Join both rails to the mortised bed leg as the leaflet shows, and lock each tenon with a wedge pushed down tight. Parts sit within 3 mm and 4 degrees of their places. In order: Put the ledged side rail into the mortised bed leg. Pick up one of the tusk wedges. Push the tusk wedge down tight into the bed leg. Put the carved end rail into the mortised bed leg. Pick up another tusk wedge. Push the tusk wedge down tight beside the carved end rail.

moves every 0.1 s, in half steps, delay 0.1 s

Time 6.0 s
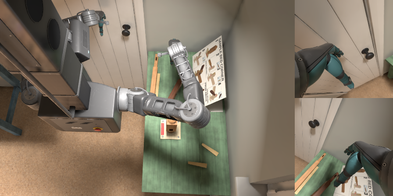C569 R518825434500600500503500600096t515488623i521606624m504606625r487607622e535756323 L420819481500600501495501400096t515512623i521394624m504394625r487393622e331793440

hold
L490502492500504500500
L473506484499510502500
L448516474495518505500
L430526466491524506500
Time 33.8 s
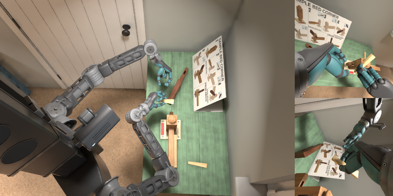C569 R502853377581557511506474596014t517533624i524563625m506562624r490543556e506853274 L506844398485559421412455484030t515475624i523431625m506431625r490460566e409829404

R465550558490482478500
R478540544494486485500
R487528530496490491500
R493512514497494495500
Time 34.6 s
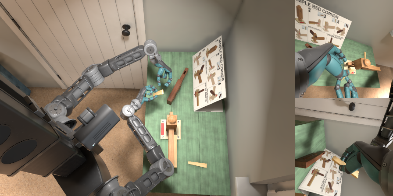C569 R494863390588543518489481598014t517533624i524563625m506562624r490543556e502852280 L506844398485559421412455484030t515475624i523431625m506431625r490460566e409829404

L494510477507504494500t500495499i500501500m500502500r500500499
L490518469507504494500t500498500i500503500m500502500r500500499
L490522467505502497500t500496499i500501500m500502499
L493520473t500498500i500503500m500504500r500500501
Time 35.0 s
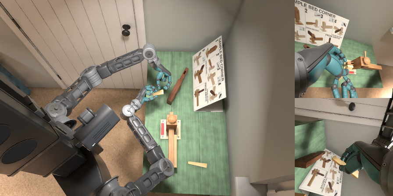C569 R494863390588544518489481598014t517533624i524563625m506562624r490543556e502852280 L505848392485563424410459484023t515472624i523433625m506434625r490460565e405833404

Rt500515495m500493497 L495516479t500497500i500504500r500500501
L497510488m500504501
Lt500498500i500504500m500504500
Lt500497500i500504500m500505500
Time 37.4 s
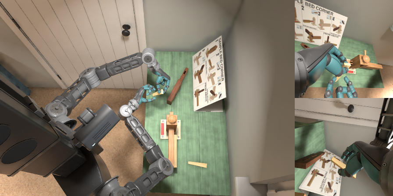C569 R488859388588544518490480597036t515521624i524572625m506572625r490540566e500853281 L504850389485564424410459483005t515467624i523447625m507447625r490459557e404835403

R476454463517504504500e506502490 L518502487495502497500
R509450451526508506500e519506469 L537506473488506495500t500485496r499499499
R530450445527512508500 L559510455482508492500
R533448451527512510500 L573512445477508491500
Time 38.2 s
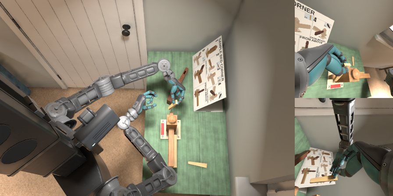C569 R494842370586545524504449586036t515521624i524572625m506572625r490540566e506855269 L527855370483544412406467502005t515467624i523447625m506447625r489457555e426836388

L501550461t500485495i499506498
R501500498502502500500 L491538482
R500500502 L493520496
hold
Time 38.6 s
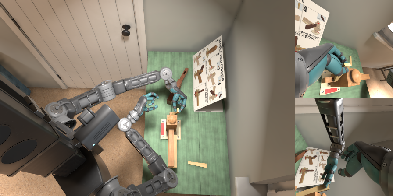C569 R495841369586545524505446584036t515521624i524572625m506572625r490540566e506856267 L527863365482542411405468504005t515467624i523447625m506447625r489457555e425841385

hold
hold
L500506500499502494500
L500510498498504490500
L497512497
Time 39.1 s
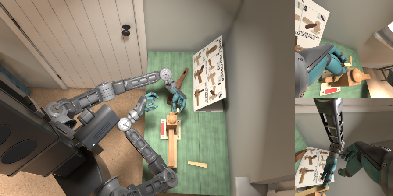C569 R495841369586545524505446584036t515521624i524572625m506572625r490540566e506856267 L527864365483542411404471505005t515467624i523447625m506447625r489457555e425842384

L498510499
hold
L500502500
L504502499
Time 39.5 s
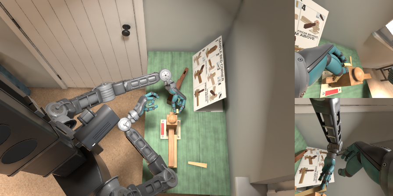C569 R495841369586545524505446584036t515521624i524572625m506572625r490540566e506856267 L526866365483542411404473506005t515467624i523447625m506447625r489457555e425842384

L506504499
L508502500i499505498m499510495
L508502500
L506502501
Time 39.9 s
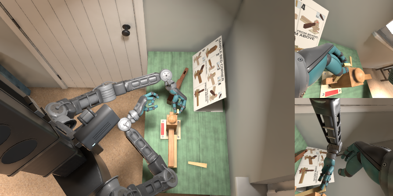C569 R495841369586545524505446584036t515521624i524572625m506572625r490540566e506856267 L528866364483542411404472506005t515467624i523447625m507448625r489457555e427841383

L502504500501500498500
L494502499501500494500
L486500501500500490500
L480498503498500482500
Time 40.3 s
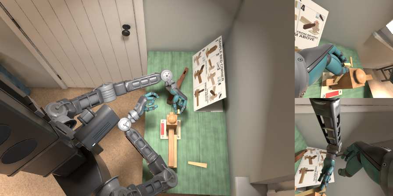C569 R495841369586545524505446584036t515521624i524572625m506572625r490540566e506856267 L527867364484543411403475506005t515467624i524447625m507448625r489457555e425843384

L476496502498500476500
L473500500498500476500
L476502502498500476500e458528506
L480504503499500480500e466522502
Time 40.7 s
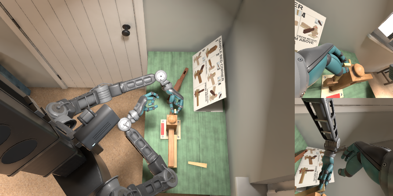C569 R495841369586545524505446584036t515521624i524572625m506572625r490540566e506856267 L523866365491545411400492506005t515467624i524447625m507448625r489457555e415851385

L484506502498500484500
L490504500
hold
L500500500500500500500
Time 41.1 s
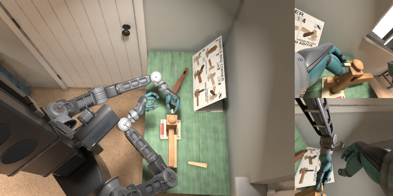C569 R495841369586545524505446584036t515521624i524572625m506572625r490540566e506856267 L520867365496545411400502506005t515467624i524447625m507448625r489457555e412853384

hold
hold
Lt499485495i499504499m499510494
hold
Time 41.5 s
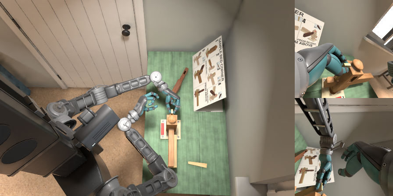C569 R495841369586545523505446584036t515521624i524572625m506572625r490540566e506856267 L520867365496545411400502506005t515467624i524447625m507448625r489457555e412853384

L500500498
hold
hold
hold
L500518500498498500500t500477491i498508497m497514492
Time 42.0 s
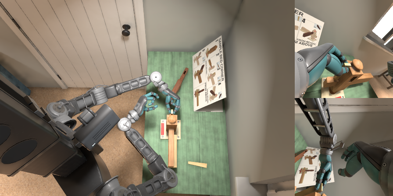C569 R495841369586545524505446584036t515521624i524572625m506572625r490540566e506856267 L520867365496545411400502506005t515467624i523447625m508448625r489457555e412853384

L502536500t501472488i498510495m497517490
L501550496498498500500t502470487i498512495m497518489
L499554496m499518490
L500550498m499518490
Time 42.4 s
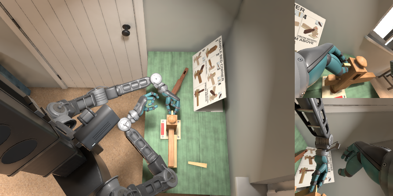C569 R495841369586545523505446584036t515521624i524572625m506572625r490540566e506856267 L520876364497544410400502504004t515467624i524447625m506448625r489457555e412855381

L500538498
L500526500
L500518498i496510496m498518489
L500512498
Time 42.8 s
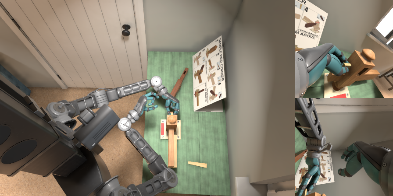C569 R495841369586545524505446584036t515521624i524572625m506572625r490540566e506856267 L520883364497543410400502504004t515467624i525448625m506448625r489457555e413856379

hold
hold
L498504499
Lt501477491i498509496m498514492
Lt500492498i500503499m499505498
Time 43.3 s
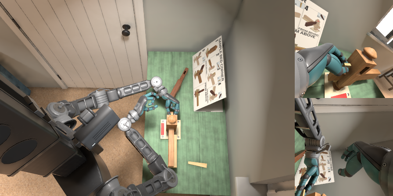C569 R495841369586545524505446584036t515521624i524572625m506572625r490540566e506856267 L520883364497543410400502504004t515467624i523447625m507448625r489457555e414856379

Lt500501500i500499500m500499500
Lt500503500i500497500m499497500
Lt500504500i500495500m500495500
Lt499510499i499487499m499484499r500502504
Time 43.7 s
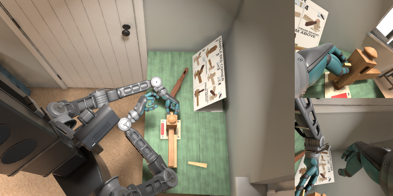C569 R495841369586545524505446584036t515521624i524572625m506572625r490540566e506856267 L520884364497544410400502504011t516470624i523445625m507445626r489457555e413856379

Lt499506500i501483500m499487500r501501505
Lt500501500i500484500m500492500r501500506
L500498502i500492500m500499500r500501506
L502490516r500501505
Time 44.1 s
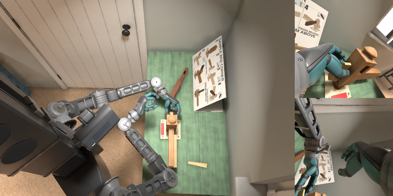C569 R495841369586545524505446584036t515521624i524572625m506572625r490540566e506856267 L520884364497544410400502504030t515475624i523427625m507432625r490459563e413856379

L504480534i500503500r500501503
L507456544503500495500i501505501
L508432541508502490500
L511414518513504485500i500503500r500500501
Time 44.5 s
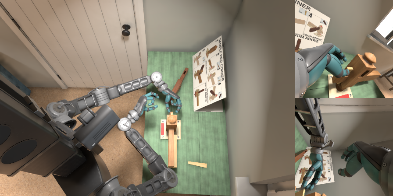C569 R495841369586545524505446584036t515521624i524572625m506572625r490540566e506856267 L521875372498546411400505505027t515474624i524431626m506432625r490460565e415852383

L513402493518504479500e493486522
L513398476519504477500e493486520
L509398471520506479500e498484517
L508398465522506480500
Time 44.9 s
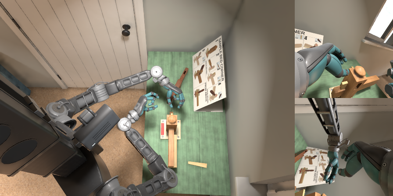C569 R495841369586545524505446584036t515521624i524572625m506572625r490540566e506856267 L524853369503559419403520510027t515474624i524433625m506432625r490460566e414848387

L506402457522504482500
L500406449522504480500
L493412444522506480500
L484422444520508481500
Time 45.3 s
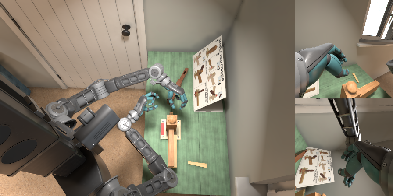C569 R495841369586545524505446584036t515521624i524572625m506572625r490540566e506856267 L524833358510571430407531518027t515474624i524433625m506432625r490460566e416845390

L481434447516508480500
L484450459513506485500
L489468472508504490500
L495484487503502495500
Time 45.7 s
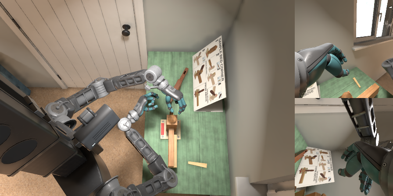C569 R495841369586545524505446584036t515521624i524572625m506572625r490540566e506856267 L521822350516577438412539526027t515474624i524433625m506432625r490460566e416843391

hold
hold
hold
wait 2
R500494500e504490501 L500496500
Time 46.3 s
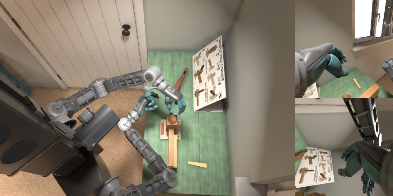C569 R495841369586545524505446584036t515521624i524572625m506572625r490540566e506856267 L521822349516576438412540526027t515474624i524433625m506432625r490460566e416843391

R500484500e504480501 L500486500e499482504
R500474500e502472500 L500474500e499472504
R500466500e500464500 L500464500e499464502
R500458500e500458500 L500456500e500458500
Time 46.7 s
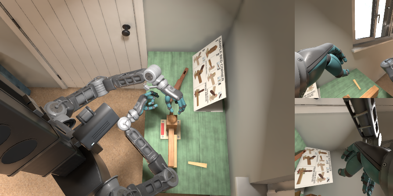C569 R495836369586545524505446584036t515521624i524572625m506572625r490540566e507850268 L521816349516576437412540526027t515474624i524433625m506432625r490460566e416837392

R500448500e500456502 L500448500e502454501
R500448500e501456504 L500448502e504454501
R500454500e500458502 L500454500e502456501
R500458500e500460500 L500458500e500458500
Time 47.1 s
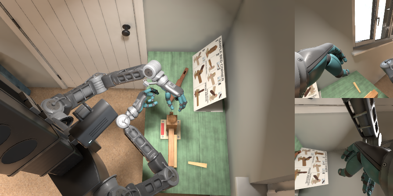C569 R495825369586545524505446584036t515521624i524572625m506572625r490540566e507840268 L521805349516576438412540526027t515474624i524433625m506432625r490460566e417827392

R500462500e500460498 L500462500e498460500
R500462500e500460498 L500462500e500460500
R500460500e500460500 L500460500e500460500
R500460500e500460500 L500460500e500460500
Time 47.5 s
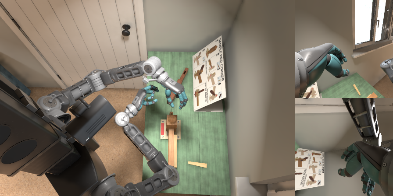C569 R495816369586545524505446584036t515521624i524572625m506572625r490540566e507831268 L521797349516576438412540526027t515474624i524433625m506432625r490460566e417818392

R500458500e500460500 L500458500e500460500
R500462500e500460498 L500462500e500460500
R500462500e500458500 L500460500e500460500
R500460500e500458500 L500460500e500460500
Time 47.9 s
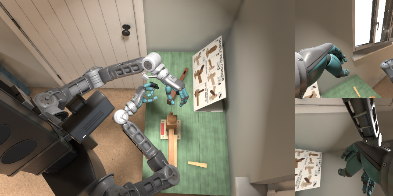C569 R495807369586545524505446584036t515521624i524572625m506572625r490540566e507823268 L521788349516576438412540526027t515474624i524433625m506432625r490460566e417810392

R500458500e500458500 L500460500e500460500
R500458500e500458500 L500458500e500458500
R500458500e500458500 L500458500e500458500
R500460500e500460498 L500460500e500460500
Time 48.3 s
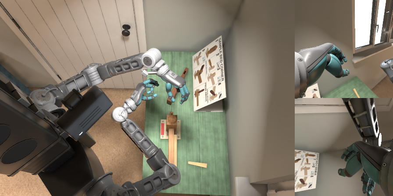C569 R495798369586545524505446584036t515521624i524572625m506572625r490540566e507813268 L521779349516576438412540526027t515474624i524433625m506432625r490460566e417800392

R500460500e500460498 L500460500e500460500
R500460500e500458500 L500460500e500460500
R502466500e501460498 L500464500e498462499
R500476500e501464494 L500474500e496468499
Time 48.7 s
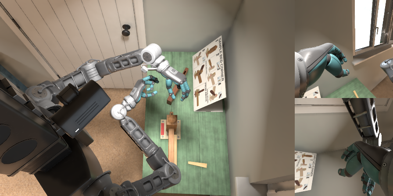C569 R495790369586545524505446584036t515521624i524572625m506572625r490540566e507804268 L521770349516576438412540526027t515474624i524433625m506432625r490460566e417792392

R500486500e499478496 L500486500e498480499
R500494500
hold
hold
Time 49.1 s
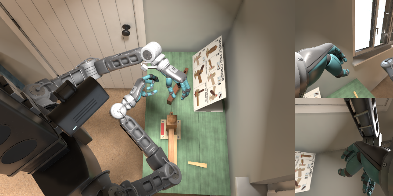C569 R495788369586545523505447584036t515521624i524572625m506572625r490540566e507802267 L521769349516576438412540526027t515474624i524433625m506432625r490460566e416789391

hold
hold
B501502501
B506507504
B515516510
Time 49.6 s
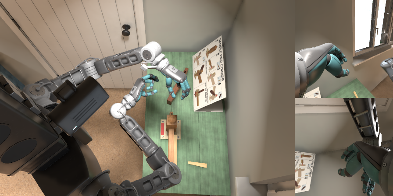C569 R494788371586545524505447584036t515521624i524572625m506572625r490540566e507802270 L520769351516576437412540526027t515474624i524433625m506432625r490460566e416789393

B523526516
B531534521
B538539524
B542542527
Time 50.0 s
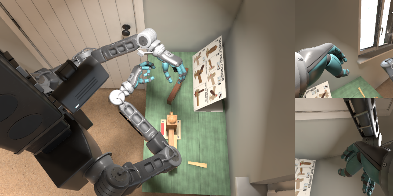C569 R490788395584545529500446584036t515521624i524572625m506572625r490540566e508802294 L517769376520576439411540520027t515474624i524433625m506432625r490460566e410789412

B545544529
B546543529
B545540527
B542536525
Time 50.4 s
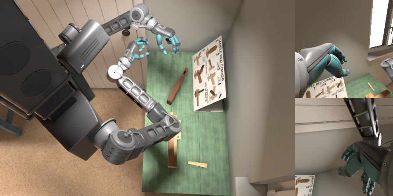C569 R483788429582545536492446584036t515521624i524572625m506572625r490540566e510802330 L511768413525576441409540513027t515474624i524433625m506432625r490460566e402789439

B537530522
B529523517
B520515512
B510507506
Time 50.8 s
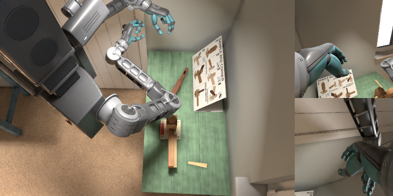C569 R478788450580545540488446584036t515521624i524572625m506572625r490540566e510802353 L507768435528577442409540508027t515474624i524433625m506432625r490460566e396789455

hold
hold
hold
hold
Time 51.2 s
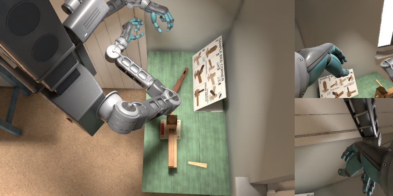C569 R478788450579545541488446584036t515521624i524572625m506572625r490540566e510802353 L507769436528576442408540508027t515474624i524433625m506432625r490460566e396789456

hold
R502502500t500498500i500502500m500503500
R506514499503504503500t500489500i500511500m500512500
R513528495506510509500m500511500
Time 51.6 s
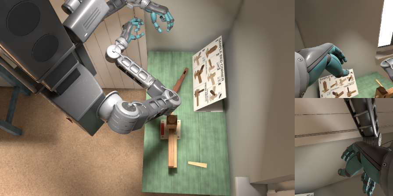C569 R479789450579546540489446583044t515518624i524576625m506576625r490540566e510802353 L507768436528576442409540508027t515474624i524433625m506432625r490460566e396789456

R520544491508518515500
R528556489511522520500
R530562489513524521500
R532566488512526522500e481522482
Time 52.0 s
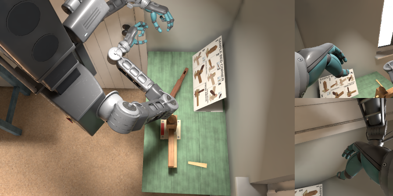C569 R484801448578554532510439579058t515510624i524583625m506583625r490540566e506808348 L507769436528576442408540508027t515474624i524433625m506432625r490460566e396789456

R532564488512526522500e480518486
R533560490513526521500
R533558490513528521500
R530558489512528522500
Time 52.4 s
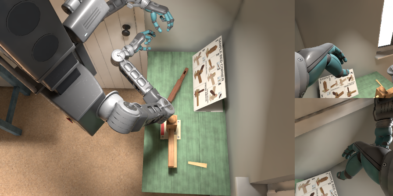C569 R491815445573564522535436568058t515510624i524583625m506583625r490540566e501812345 L507769436528576442408540508027t515474624i524433625m506432625r490460566e396789456

R530556489512528522500
R530556489512528522500
R532556486511528520500e480512495
R532556486513526519500e484510494
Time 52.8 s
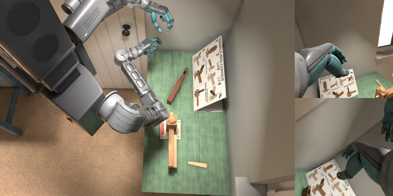C569 R498828442566574513559439553058t515510624i524583625m506584625r490540566e496816343 L507769436528576442408540508027t515474624i524433625m506432625r490460566e396789456

R531556484513528519500e479510491
R530560480511528520500e477512489
R532564478513528521500e481512488
R533566475513528521500
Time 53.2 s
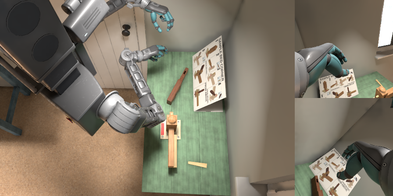C569 R504841438555583507577445533058t515510624i524583625m506584625r490540566e491818340 L507769436528576442408540508027t515474624i524433625m506432625r490460566e396789456

R533566474511528520500
R533568474511526520500
R534568471511526520500
R536568469512528522500
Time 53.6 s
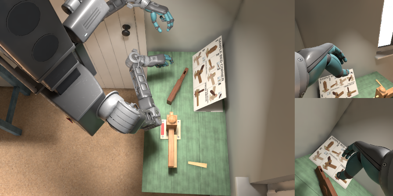C569 R511857432543590505589457511058t515510624i524583625m506584625r490540566e487820337 L507768436528576442408540508027t515474624i524433625m506432625r490460566e396789456

R534566471512528522500
R535562475509528520500
R535556475507528521500e497500503
R536550477508528523500
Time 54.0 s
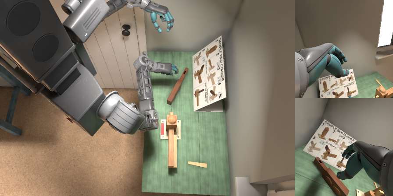C569 R519872425527596503596474486058t515510624i524583625m506584625r490540566e485821336 L507768436528576442408540508027t515474624i524433625m506432625r490460566e396789456

R536546481508530523500
R533544484505530521500
R532538486505528521500
R532536486505528521500
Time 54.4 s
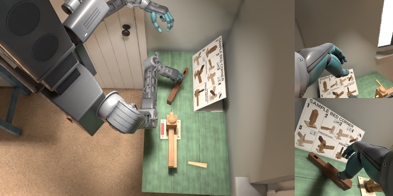C569 R526882422511599503593491464058t515510624i524583625m506584625r490540566e484820340 L507769436528576442408540508027t515474624i524433625m506432625r490460566e396789456

R528546487504526517500
R521556493503520514500
R513552495502512508500
R506540499501504504500
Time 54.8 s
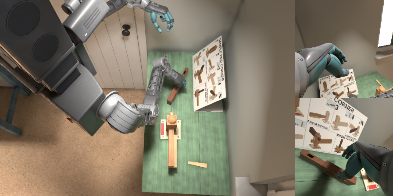C569 R529892420502600504588500452058t515510624i524583625m506584625r490540566e484819345 L507769436528576442408540508027t515474624i524433625m506432625r490460566e396789456

R502522500
hold
hold
R500518500t500506500i500495500m500495500
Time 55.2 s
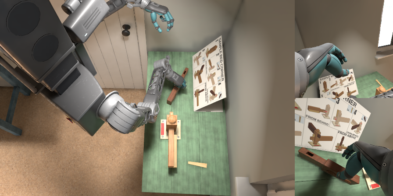C569 R529894420502600504588501452058t515510624i524583625m506584625r490540566e484818346 L507769436528576442408540508027t515474624i524433625m506432625r490460566e396789456

R500540500
R498552500i500495500m500495500
R499554502502498500500t500503500i500499500m500499500e509484529
R500548500t500509500i500496500m500497500r500500498e515482529
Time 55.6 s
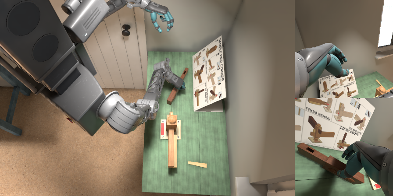C569 R529905421502600505588501453047t515516624i524578625m506578625r490540566e485816351 L507768436528577442408540508027t515474624i524433625m506432625r490460566e396789456

R502534500t500502500i500498500m500498500r500500499e513482528
R500518500500500500500t500498500i499500500m500499500r500500501e506490517
R500506500i500501500m500501500r500500501e503498505
Ri500501500
